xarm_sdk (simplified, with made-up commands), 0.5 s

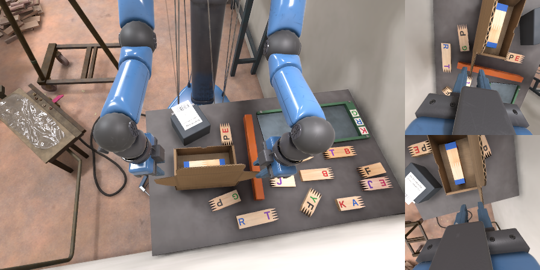R 679 -128 1070, -1 22 -98, 100 8 1, 26. L 674 161 1067, 2 -19 -98, -99 -12 0, 26. Base. Camera 855 -21 1662, -43 2 -90, -3 100 3
right.set_servo_cartesian([679.3, -128.5, 1070.4, 179.2, -12.6, 95.0])
right.set_gripper_position(234)
left.set_servo_cartesian([674.1, 160.9, 1066.8, -180.0, -10.9, -82.9])
left.set_gripper_position(236)
base.move(0.0, 0.0, 0.0)

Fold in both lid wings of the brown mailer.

right.set_servo_cartesian([707.8, -131.3, 1066.3, 180.0, -11.3, 95.9])
left.set_servo_cartesian([674.2, 161.0, 1066.7, -180.0, -10.9, -82.9])
base.move(0.0, 0.1, 0.0)
